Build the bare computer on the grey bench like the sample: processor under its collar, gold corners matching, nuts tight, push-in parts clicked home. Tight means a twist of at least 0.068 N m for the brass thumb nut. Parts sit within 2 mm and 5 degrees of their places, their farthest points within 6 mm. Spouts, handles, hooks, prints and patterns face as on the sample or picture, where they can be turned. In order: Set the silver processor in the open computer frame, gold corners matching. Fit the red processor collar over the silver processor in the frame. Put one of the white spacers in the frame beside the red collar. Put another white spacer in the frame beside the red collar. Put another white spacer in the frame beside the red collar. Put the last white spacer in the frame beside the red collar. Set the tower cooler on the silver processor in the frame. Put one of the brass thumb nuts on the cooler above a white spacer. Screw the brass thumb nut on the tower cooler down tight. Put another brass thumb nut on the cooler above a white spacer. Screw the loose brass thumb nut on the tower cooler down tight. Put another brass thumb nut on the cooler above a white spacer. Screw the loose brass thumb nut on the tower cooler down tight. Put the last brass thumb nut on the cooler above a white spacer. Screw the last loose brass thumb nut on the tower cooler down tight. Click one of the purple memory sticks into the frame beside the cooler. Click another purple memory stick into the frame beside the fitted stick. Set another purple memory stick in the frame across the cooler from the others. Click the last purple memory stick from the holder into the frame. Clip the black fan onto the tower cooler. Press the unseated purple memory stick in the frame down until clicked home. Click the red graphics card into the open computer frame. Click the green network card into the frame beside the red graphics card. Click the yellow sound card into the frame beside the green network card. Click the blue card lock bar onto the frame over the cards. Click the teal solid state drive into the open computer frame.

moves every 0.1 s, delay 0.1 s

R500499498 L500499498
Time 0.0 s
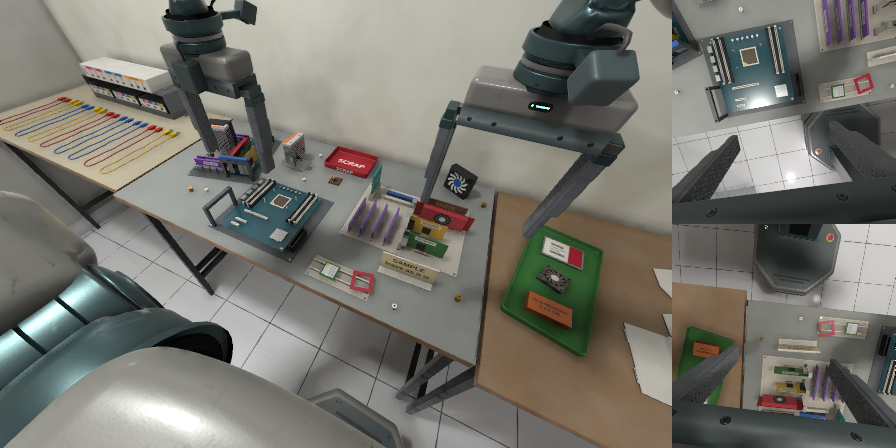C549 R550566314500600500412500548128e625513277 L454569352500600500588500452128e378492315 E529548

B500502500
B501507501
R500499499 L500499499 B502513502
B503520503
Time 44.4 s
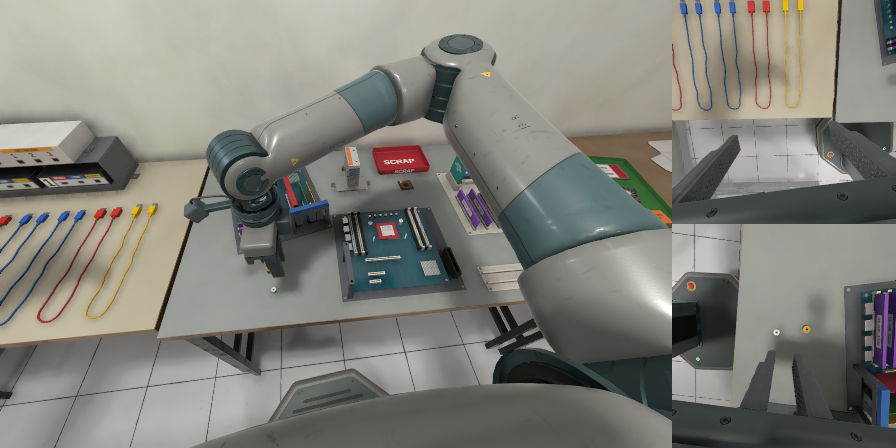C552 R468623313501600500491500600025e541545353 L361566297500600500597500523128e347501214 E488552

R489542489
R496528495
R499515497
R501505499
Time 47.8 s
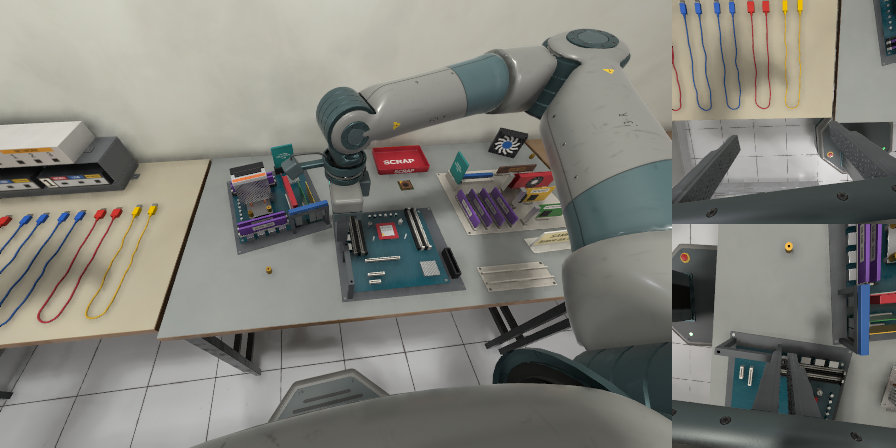C552 R508615335499600499490501599010e595540347 L361566297500600500597500523128e346501214 E488552

R550528527
R536536519
R523537512
R512527505
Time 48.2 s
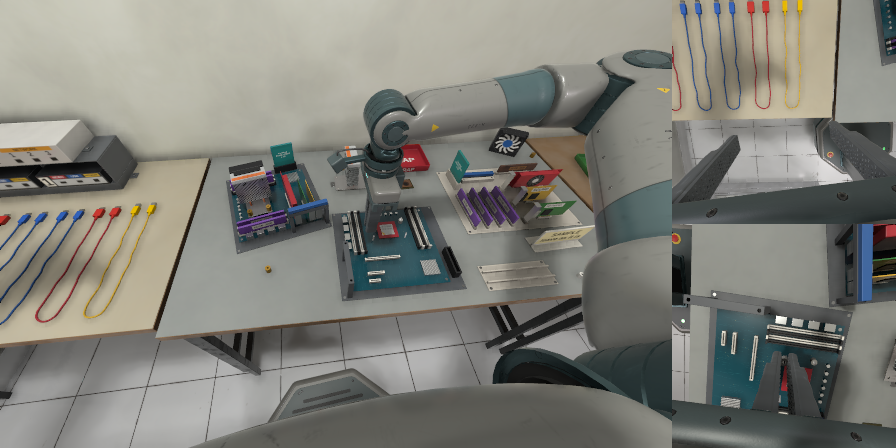C552 R523623343500600499490501599010e608547342 L361565297500600500597500523128e346500214 E488552

hold
R502505500501500500500
hold
hold
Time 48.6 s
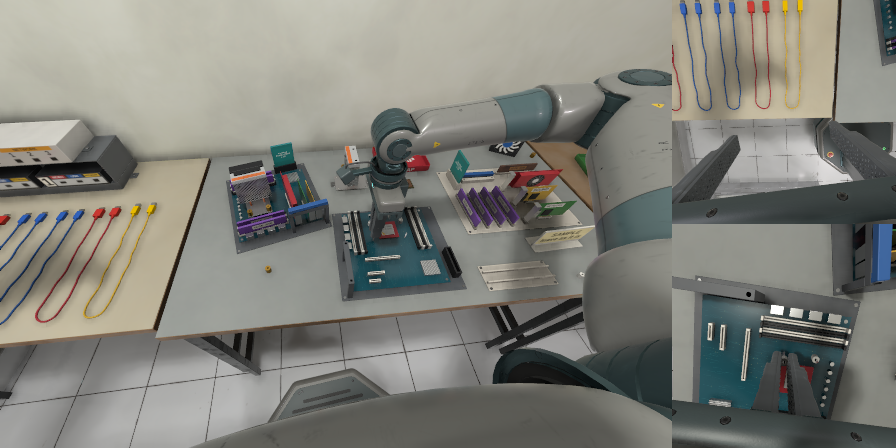C552 R525628344500600500490500599010e609549342 L361565297500600500597500523128e346500214 E488552

hold
R501502499 Le498495502
R501504499
R501505499
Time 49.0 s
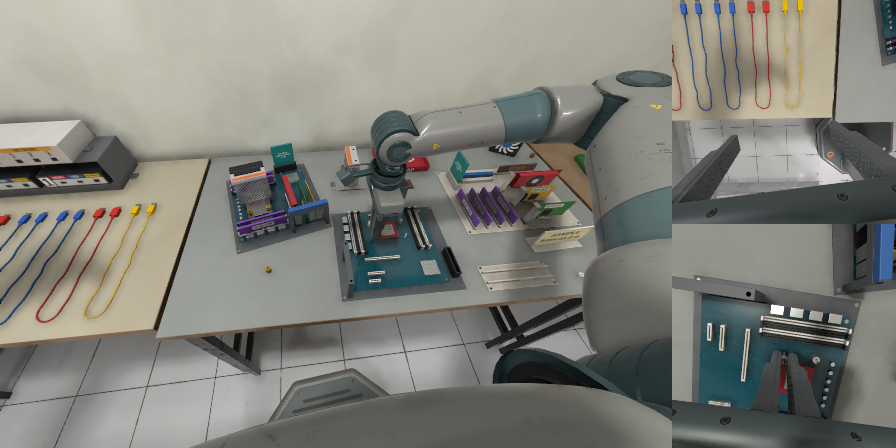C552 R525630344500600500490500599010e609550342 L361567297500600500597500523128e346501214 E488552

R501505499
R501504500
R501503500
R501503500
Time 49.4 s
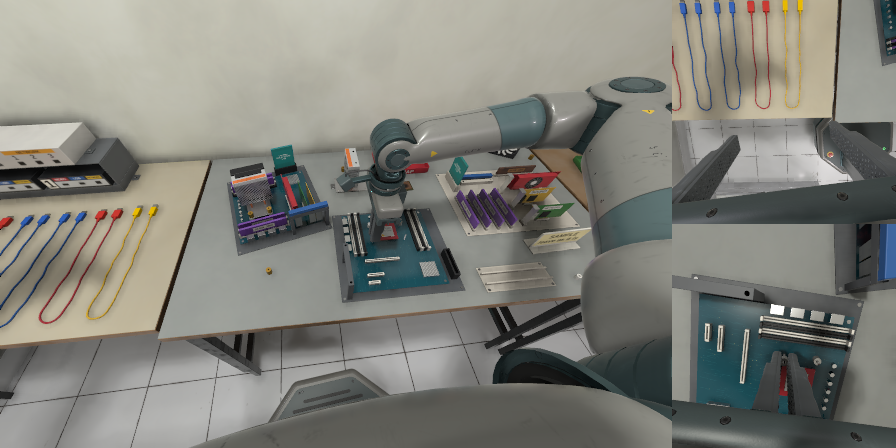C552 R525633344500600500490500599010e608552342 L361567297500600500597500523128e346502214 E488552

R500503499
hold
hold
R501500499
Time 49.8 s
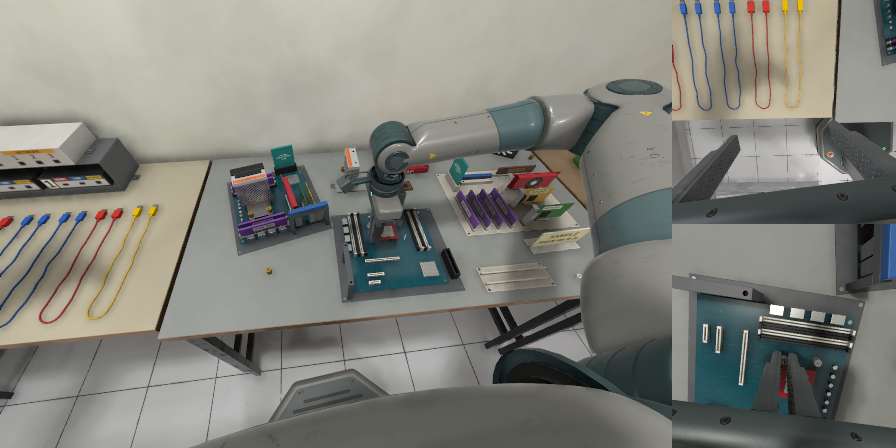C552 R525634344500600500490500599010e608552342 L361567297500600500597500523128e346502214 E488552

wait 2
R501504499
R501508499
R501510499
R501508500
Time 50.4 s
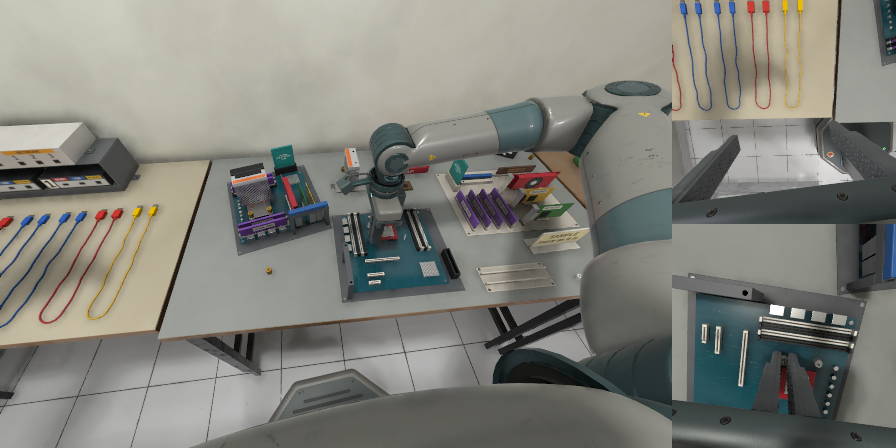C552 R525635344500600500490500599010e608554342 L361567297500600500597500523128e346502214 E488552

R501506500
R501504500501500500510
R501502499501500500508
hold
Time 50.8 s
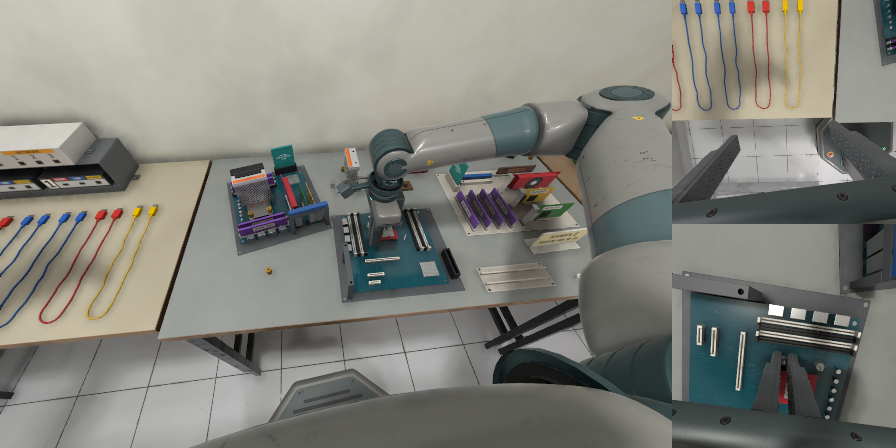C552 R525637344500600500490500599020e608555342 L361567297500600500597500523128e346502214 E488552

hold
hold
hold
R501484499
R505470498
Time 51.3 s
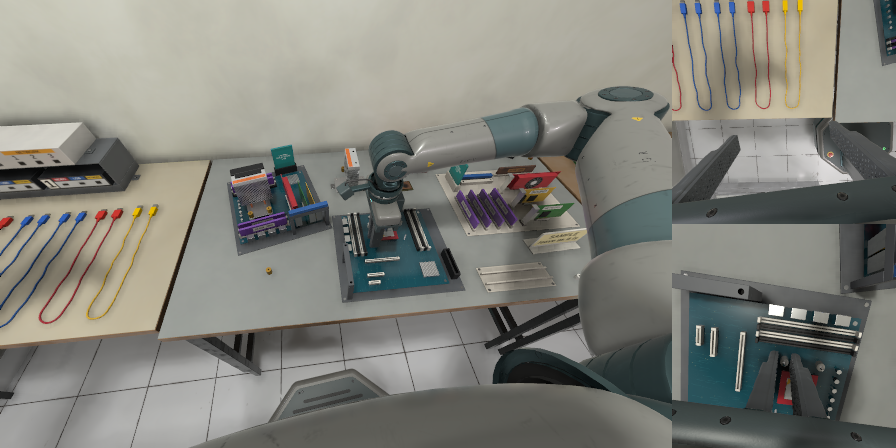C552 R525637344500600501490499599018e608554342 L361567297500600500597500523128e346502214 E488552

R523467495
R544474491500500500507e545485473
R563486487e560491460
R572493485e567494450
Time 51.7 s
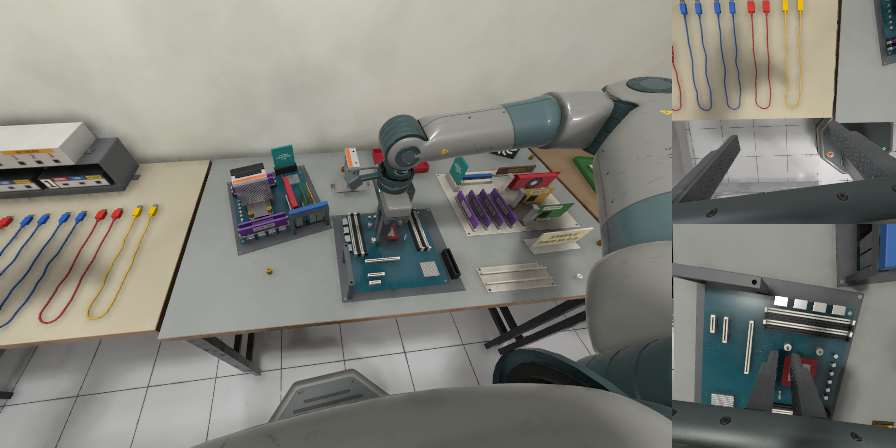C552 R533628342500600501490499599025e620549335 L361567297500600500597500523128e346502214 E488552

R574497484
R574499484
R574500484
R574500484
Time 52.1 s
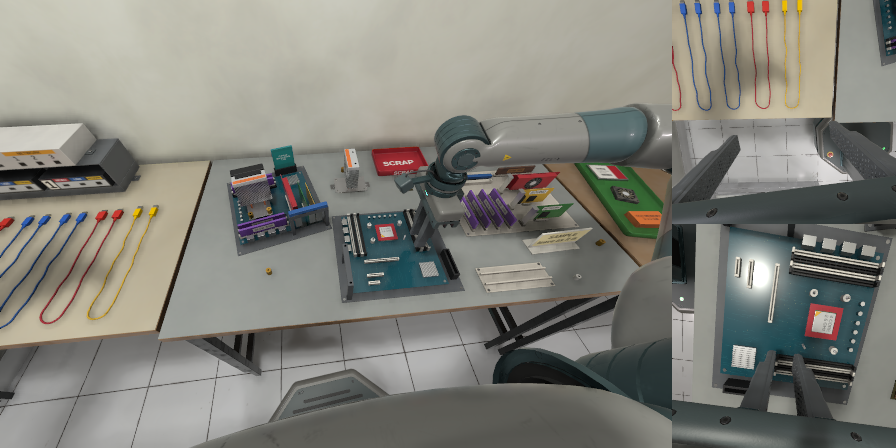C552 R556628338500600501490499599025e641550315 L361568297500600500597500523128e345502214 E488552

R574500484
R574499484
R575499484
R575499484
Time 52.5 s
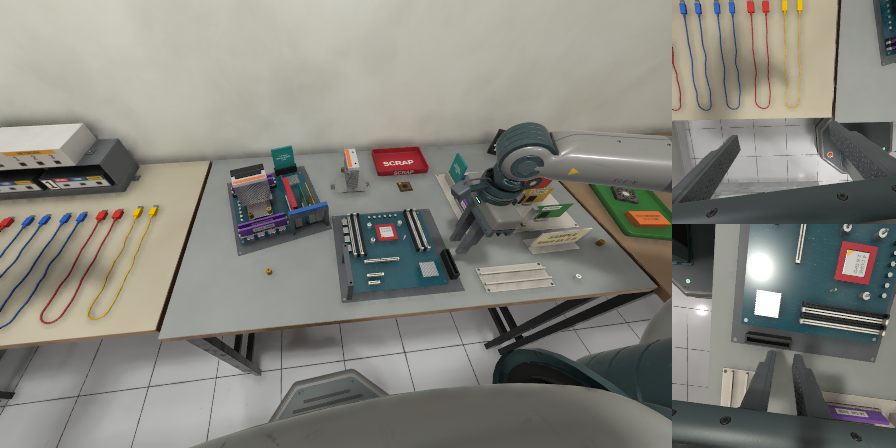C552 R580628333499600501490499599025e656551290 L361568298500600500597500523128e345502214 E488552

R575500483e525505421
R574500483e519506424
R574499484e513508428
R574499484
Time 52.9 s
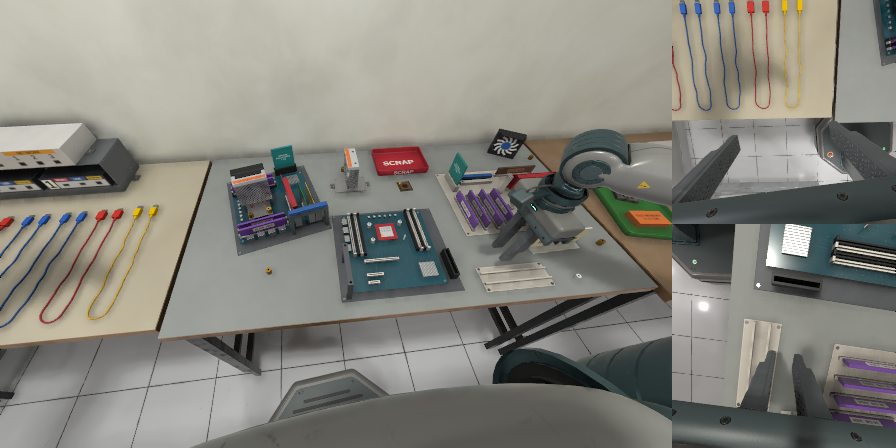C552 R603627328499600501490499599025e664552265 L361567298500600500597500523128e345501214 E488552

R574499484
R574500484
R573503484e500504450
R570508485e498505460
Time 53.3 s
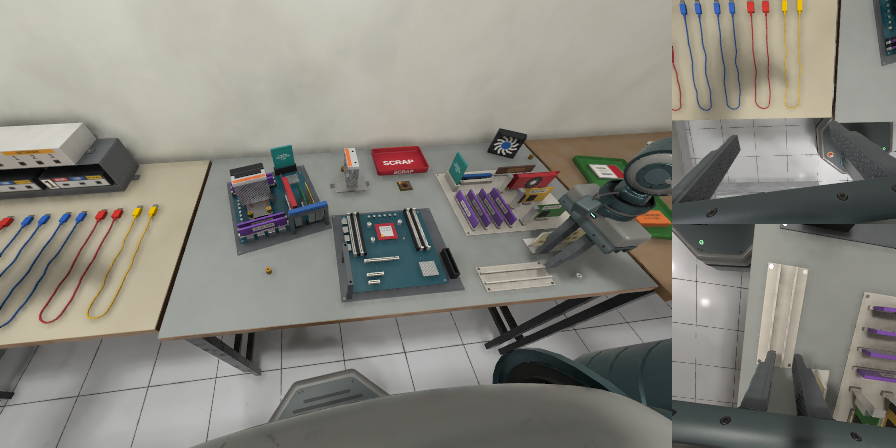C552 R627627324499600500490499599025e665554245 L361567298500600500597500523128e345501214 E488552

R556519487
R539526491
R522523494
hold
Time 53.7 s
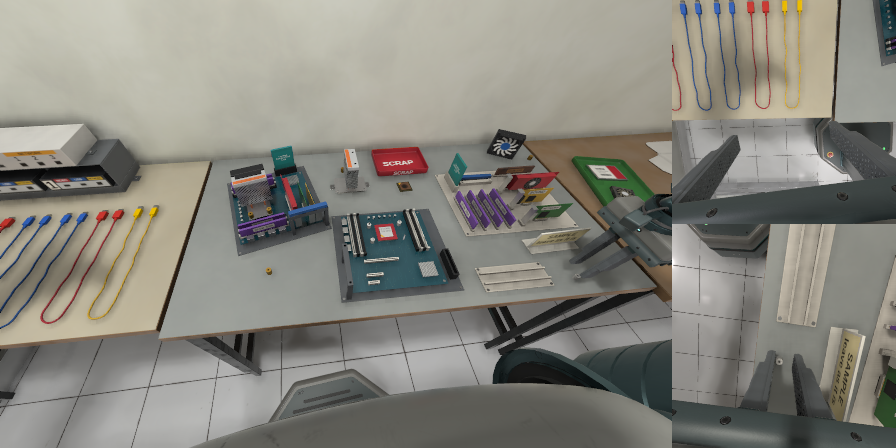C552 R644634320499600500490500599025e664555238 L361568298500600500597500523128e345502215 E488552

hold
hold
hold
hold
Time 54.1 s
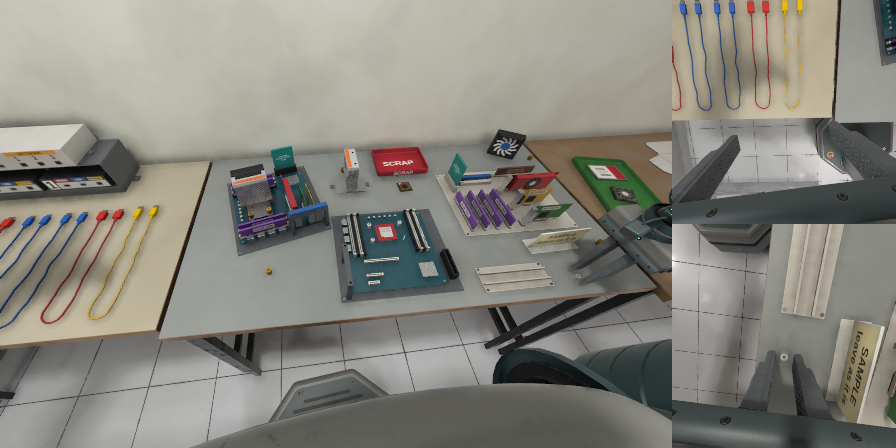C552 R646637319500600500490500599025e664555237 L361568298500600500597500523128e345502215 E488552

hold
R499499500
R498499500
hold
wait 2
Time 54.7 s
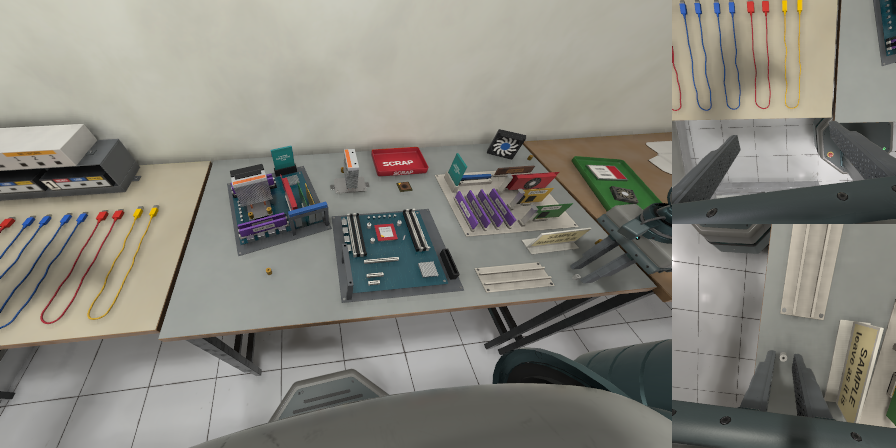C552 R646637320500600500490500599025e664555238 L361568298500600500597500523128e345502215 E488552

hold
R500504499
R500509498
R500511498
R500509499
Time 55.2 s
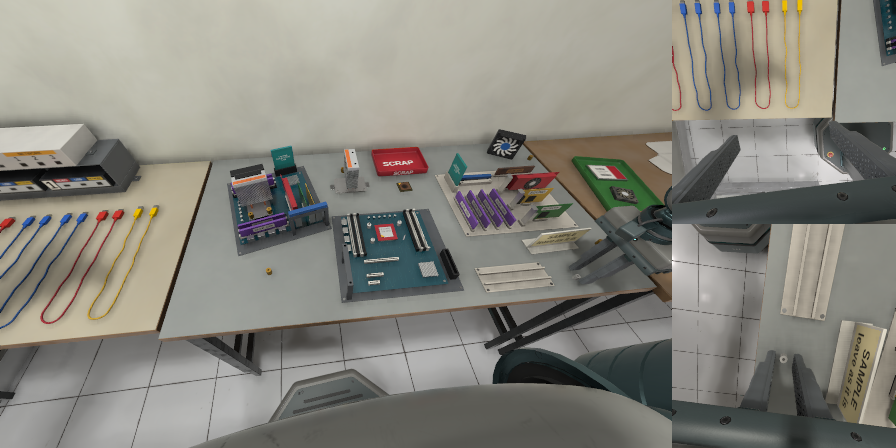C552 R646639319500600500490500599025e664555238 L361568298500600500597500523128e345502215 E488552

R500506499
R500504499
hold
hold
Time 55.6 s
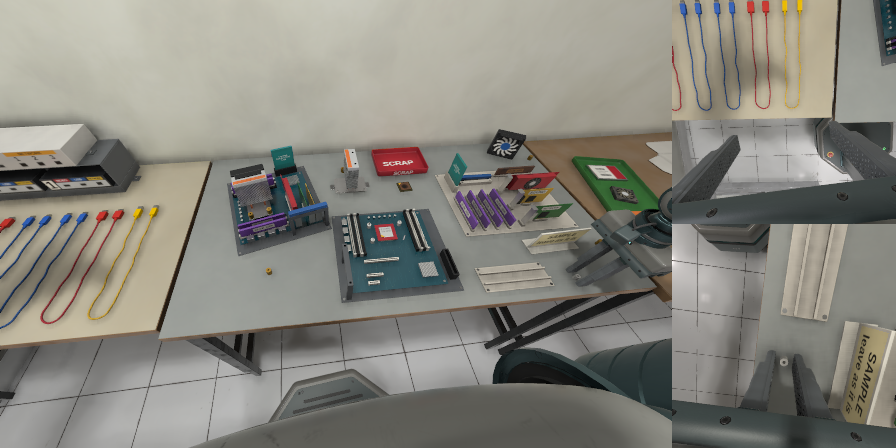C552 R646641319500600500490500599025e665555238 L361568298500600500597500523128e345502215 E488552

hold
R500499499500501500475
hold
hold
R500499499500500500500
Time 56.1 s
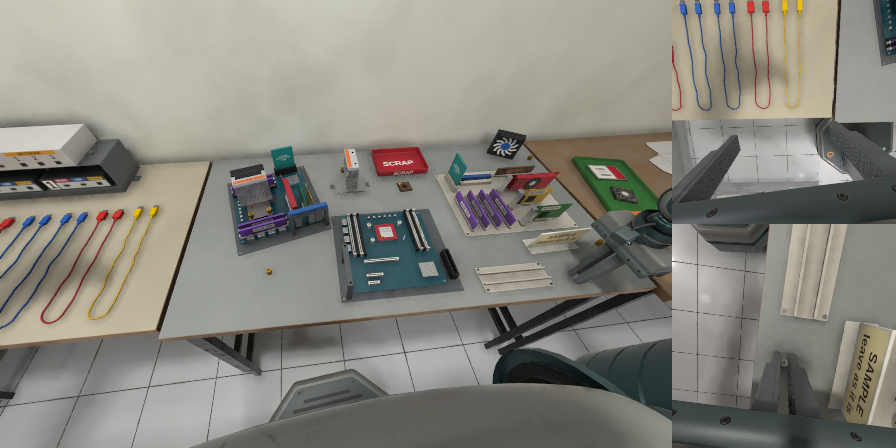C552 R646641319500600500490500600010e665555239 L361568298500600500597500523128e345502215 E488552

R500492499
R500478499e500502495
R492468501e500503498
R477465505
R460471510
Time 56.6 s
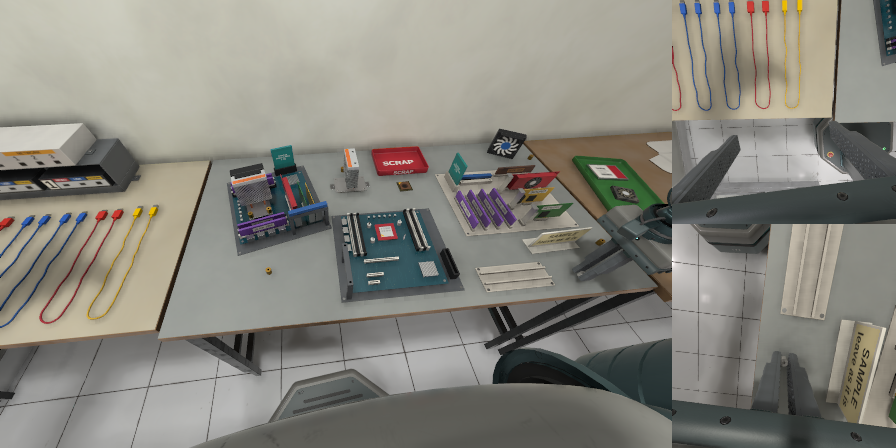C552 R645633320500600501490499600010e664555238 L361567298500600500597500523128e345501215 E488552

R446483514
R437492516
R433497517
R432499516
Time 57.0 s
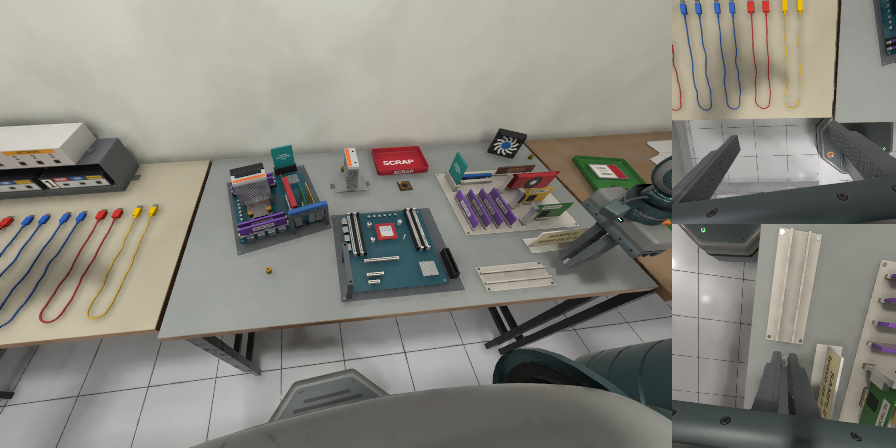C552 R628628324501600500490500600010e665553251 L361567298500600500597500523128e345501215 E488552

R432499516
R431499517
R431499517
R431499517
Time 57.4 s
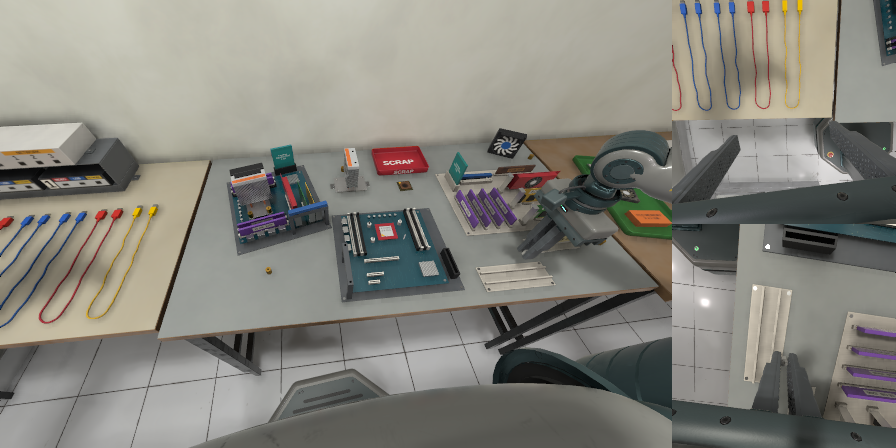C552 R606628330501600500490500600010e662552271 L361567298500600500597500523128e345501214 E488552

R431499517e477495573 Le500500502
R432500517
R432499517
R432499517
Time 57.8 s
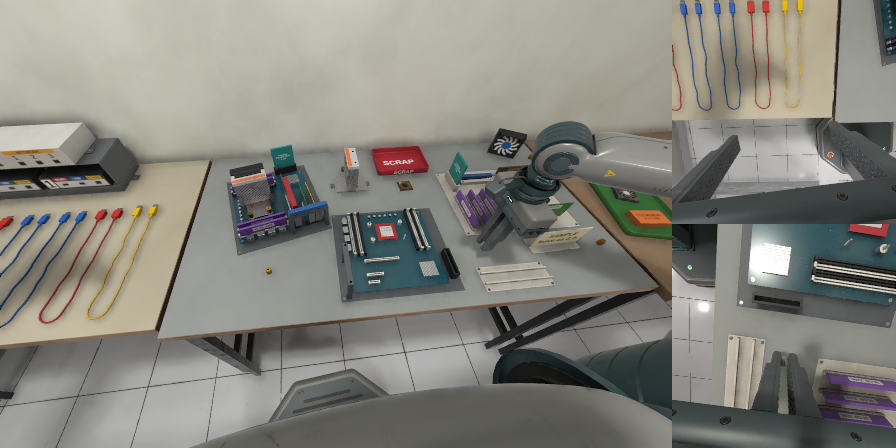C552 R584628336501600500490500600010e654550295 L361567298500600500597500523128e345501214 E488552

R432499517
R432499516
R434500516e450497562
R440502515e452497554
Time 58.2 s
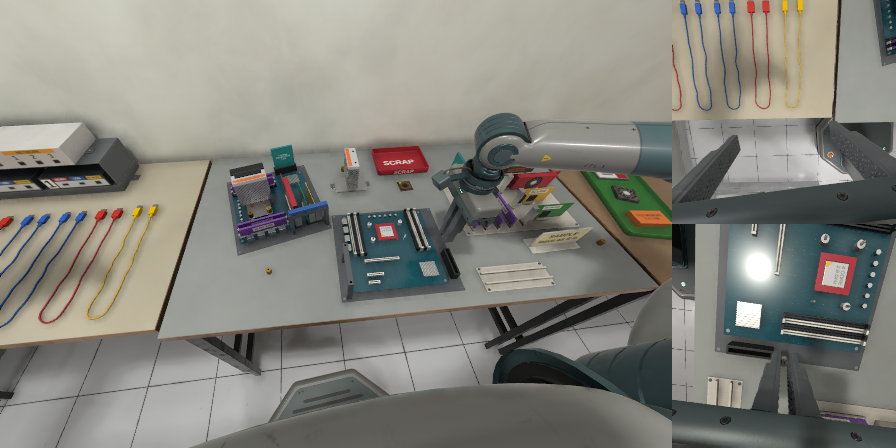C552 R562628342501600500490500600010e639549317 L361567298500600500597500523128e345502214 E488552

R449506513
R463507508
R479506504
hold
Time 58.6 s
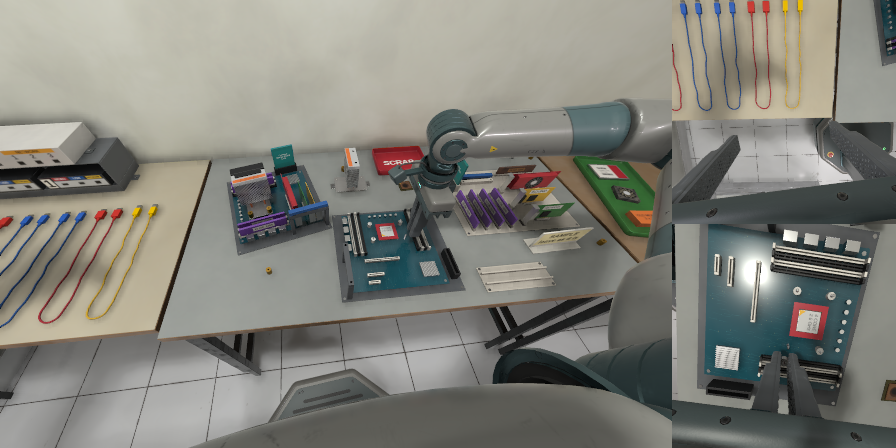C552 R547630346501600500490500600010e628549329 L361567297500600500597500523128e346502214 E488552

hold
hold
hold
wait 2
R501500499
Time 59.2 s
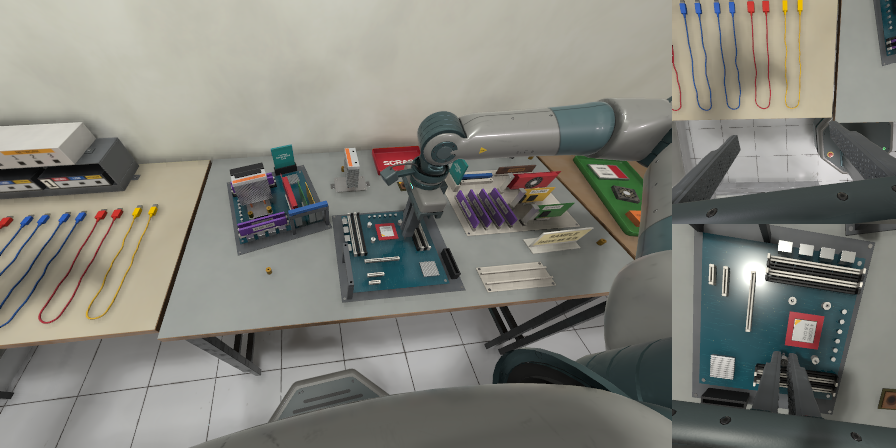C552 R545630346500600500490500600010e627550329 L361567297500600500597500523128e346502214 E488552

R502500499
hold
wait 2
R501502499
R500504499
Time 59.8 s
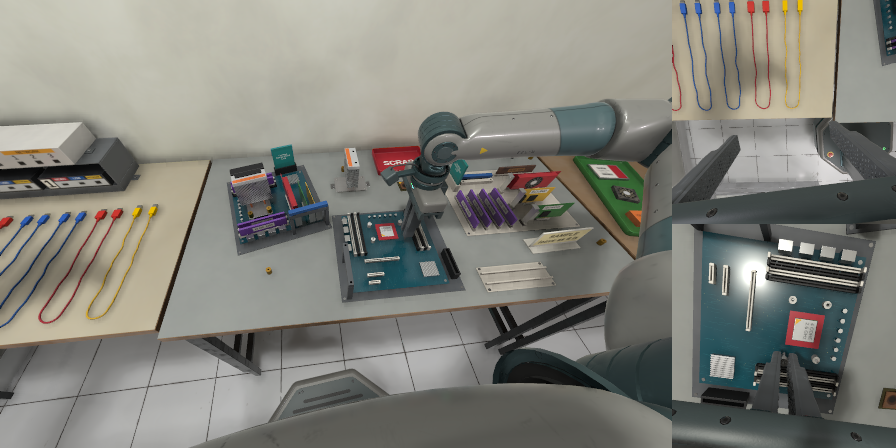C552 R545630346500600500490500600010e628550329 L361567297500600500597500523128e346502214 E488552

R500505499
R500505499
R501504500
R501503500
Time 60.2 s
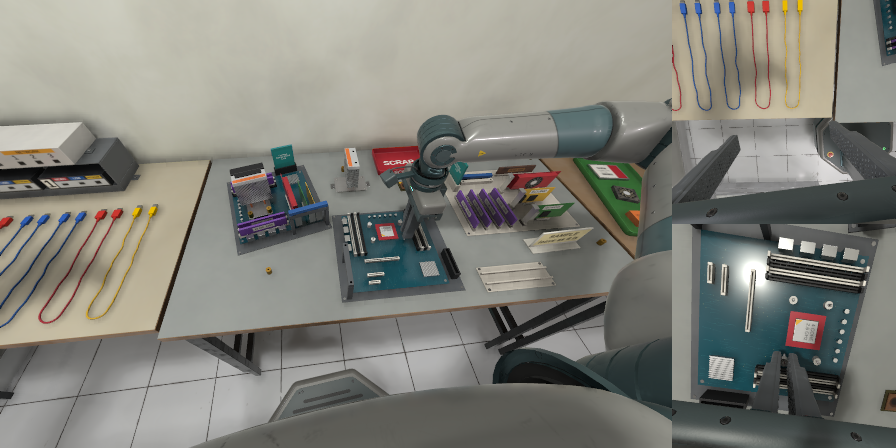C552 R545632346500600500490500600010e627551329 L361567297500600500597500523128e346502214 E488552

R501503500
R500503499
hold
hold
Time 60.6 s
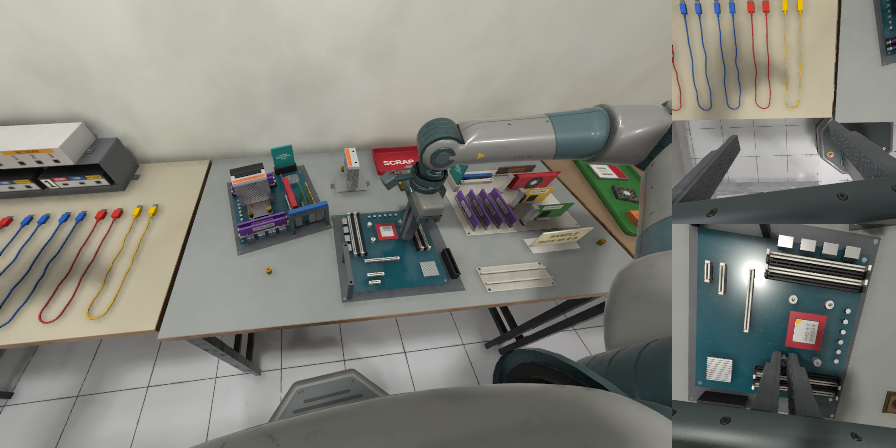C552 R545633346500600500490500600010e627551329 L361567297500600500597500523128e346502214 E488552

R501500499
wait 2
R501504499
R500508499
R500510499
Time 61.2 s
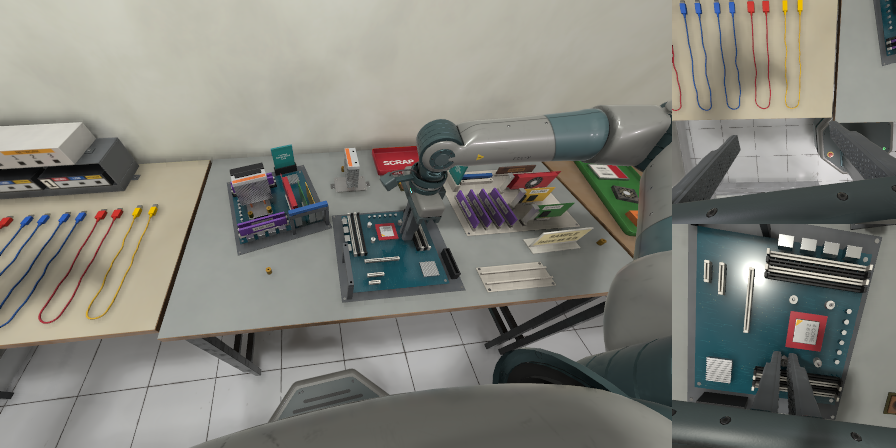C552 R546634346500600500490500600010e627552329 L361567297500600500597500523128e346502214 E488552

R500509499
R501506500
R501503500500500500510
R501501499500500500507
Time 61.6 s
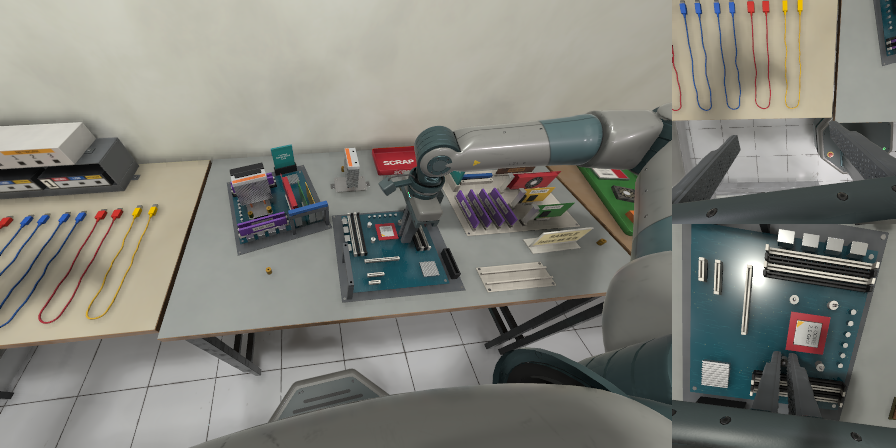C552 R545637346500600500490500600010e627553329 L361567297500600500597500523128e346502214 E488552

R500501499
R500500499
hold
hold
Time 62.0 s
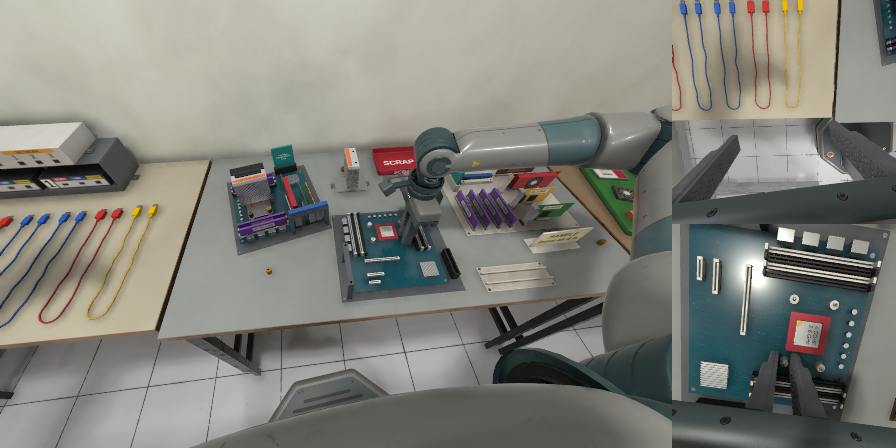C552 R545637346500600500490500600017e627554329 L361567297500600500597500523128e346502214 E488552

R500483500
R500466501e501482499 Le500499502
R497448505e499472501
R494438510500500500540e496468503
R487437521500500500540e485469510
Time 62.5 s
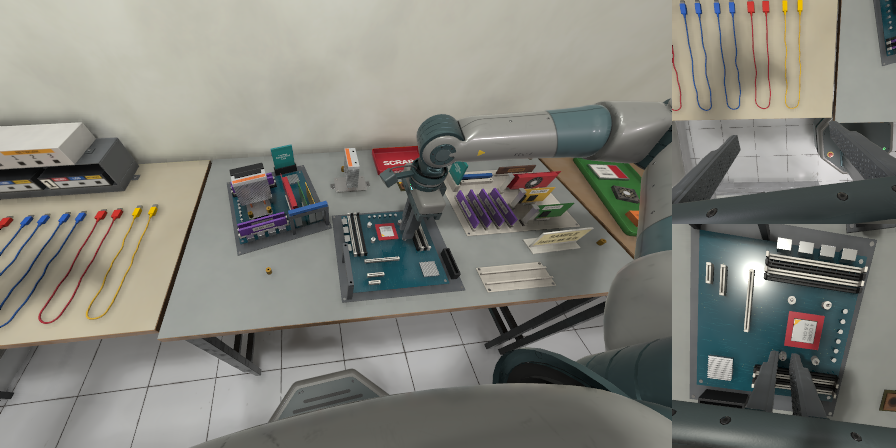C552 R545627347500600500490500600017e627547329 L361567297500600500597500523128e345502214 E488552

R479443532500500500540e477472516
R472457544500500500540e465476523
R467471553500500500540
R463484559500500500540
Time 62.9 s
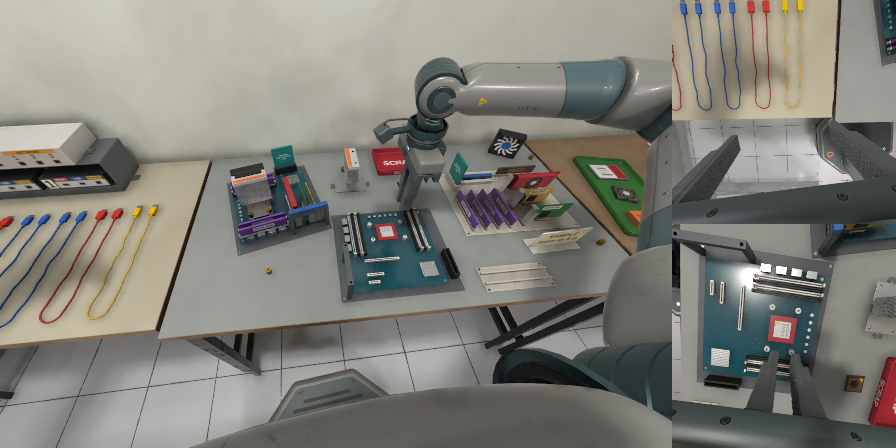C552 R538610358500600500490500600025e618539335 L361567297500600500597500523128e345502214 E488552

R462492561500500500540
R461497562501500500540
R461500562501500500522
R461501562
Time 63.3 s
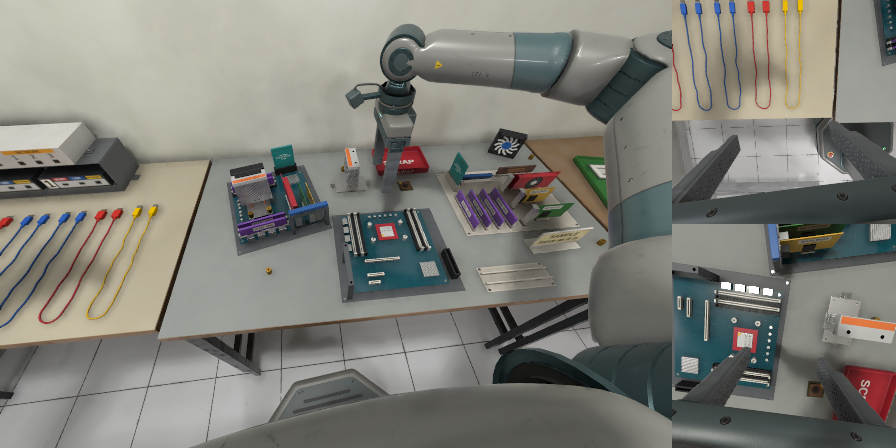C552 R526607377500600499490501600103e601538344 L361567297500600500597500523128e346502214 E488552

R463502560
R469508551e448506517
R477514538e459507512
R487514523
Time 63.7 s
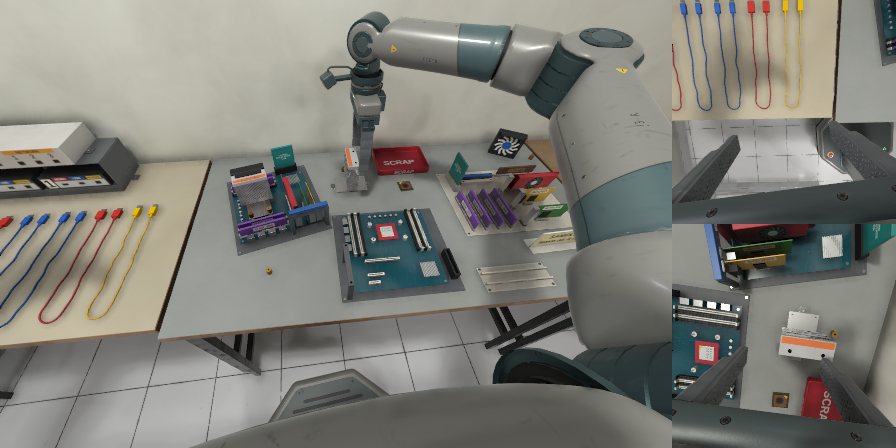C552 R514608396500600499490501600103e584540350 L361567297500600500597500523128e346502213 E488552

hold
R499503504
hold
hold
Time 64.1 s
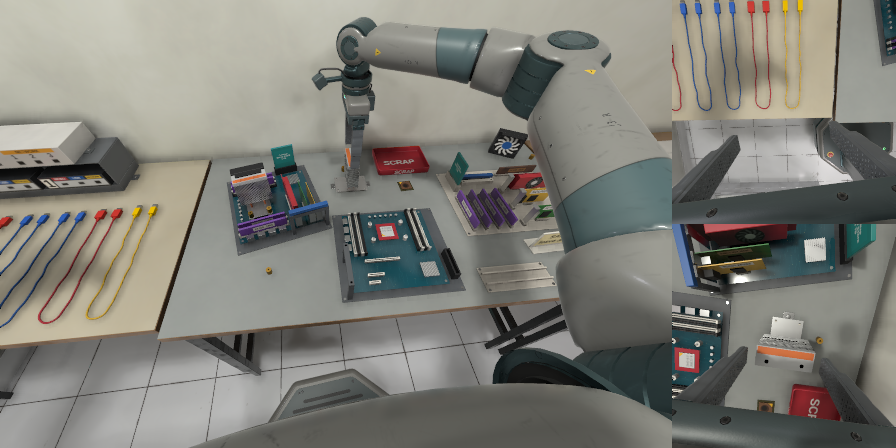C552 R512611400500600500490500600103e581540351 L361567297500600500597500523128e346502213 E488552

hold
R502509500
R503518500
R503523500
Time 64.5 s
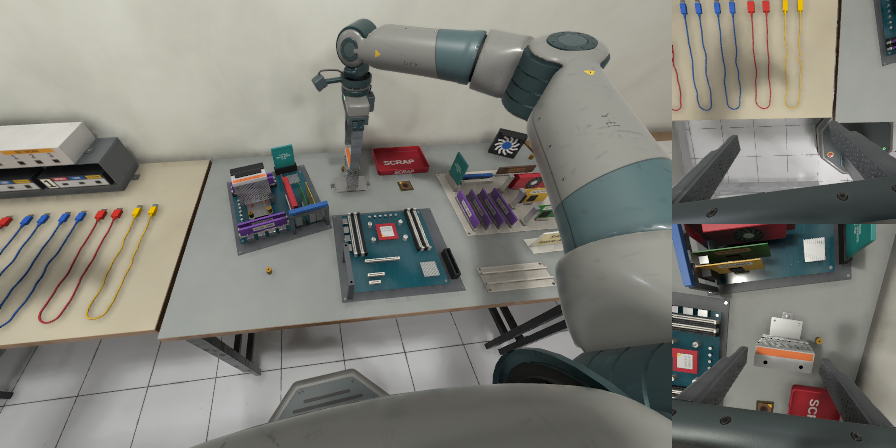C552 R512613400500600500490500600103e581542351 L361567297500600500597500523128e346502213 E488552

R502521499
R501514499
R501508499
hold
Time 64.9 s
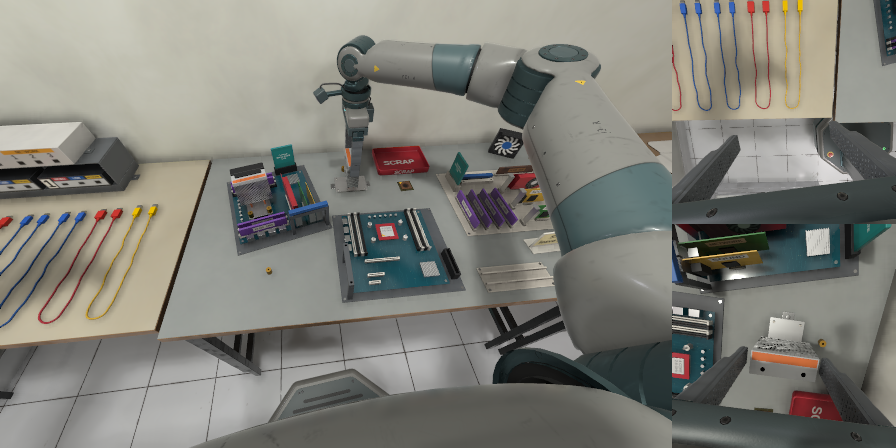C552 R512619400500600500490500600103e582545351 L361567297500600500597500523128e346502213 E488552

hold
hold
R501500499500500501472
hold
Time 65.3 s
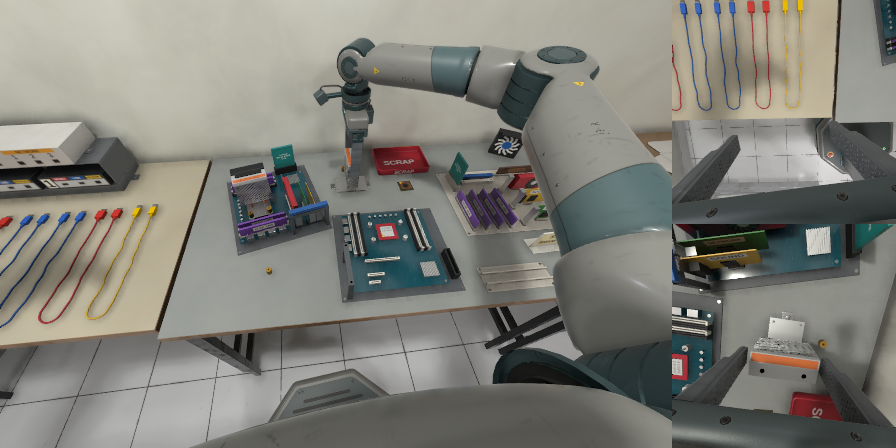C552 R512619400500600500490500600086e582545351 L361567297500600500597500523128e346502213 E488552

hold
hold
R502492498
R502479497
R506466489
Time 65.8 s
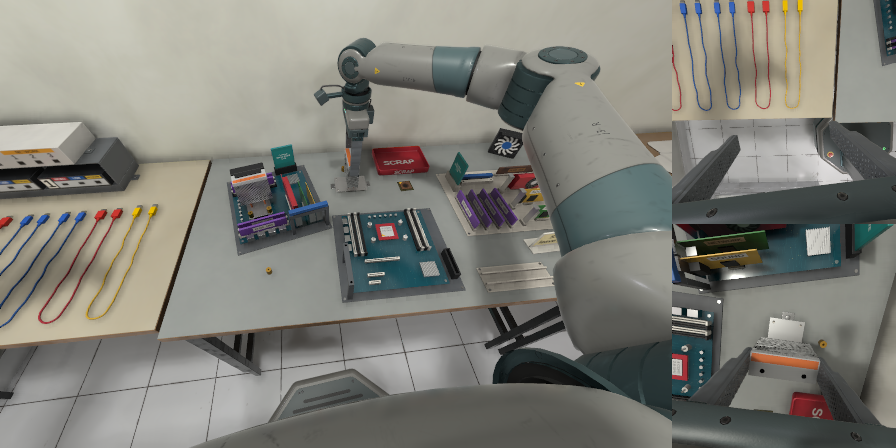C552 R512619400500600500490500600087e582544351 L361567297500600500597500523128e346502213 E488552

R512458475
R519461460
R525471449
R528482442
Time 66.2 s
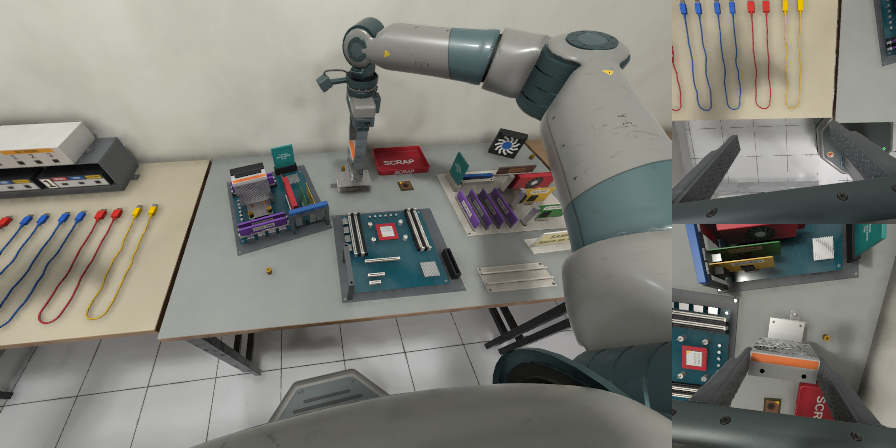C552 R516607392499600501490499600087e592538348 L361567297500600500597500523128e346502213 E488552

R529490439e543492482
R529495437
R530498437
R530500436
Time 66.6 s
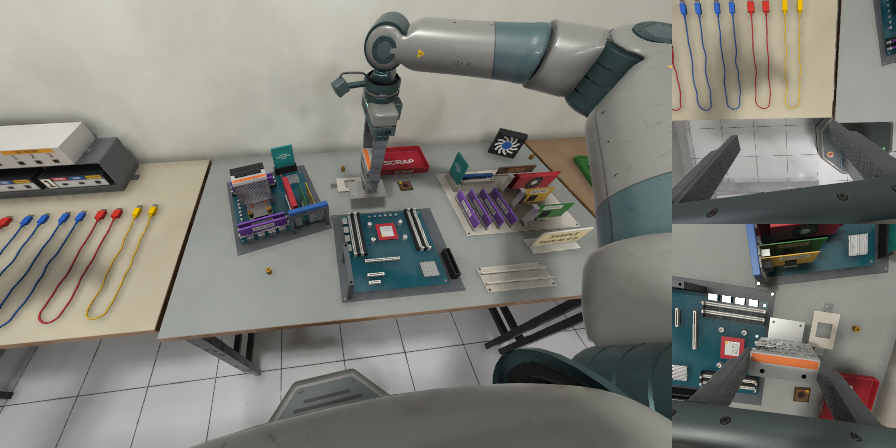C552 R524604373499600501490499600087e606536342 L361567297500600500597500523128e346502213 E488552

R530501437
R525508446
R518518462e518508489
R510522478
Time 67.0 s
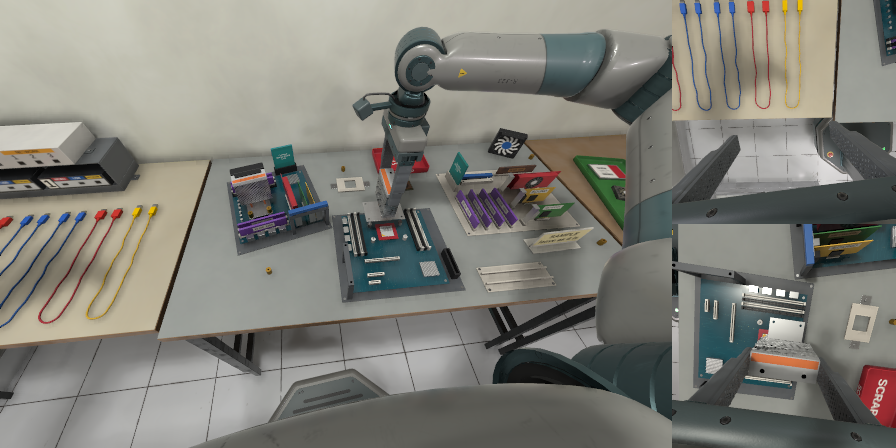C552 R533605355499600501490499600087e617537336 L361567297500600500597500523128e345502214 E488552

R505516490
R502508495
hold
hold
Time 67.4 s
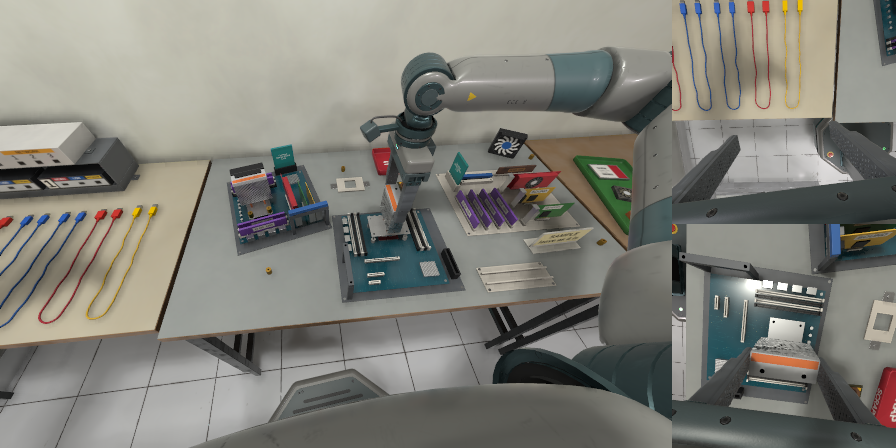C552 R534611351500600500490500600087e618539335 L361567297500600500597500523128e346502214 E488552

hold
R500502499500500499500
R500505500
R500506500
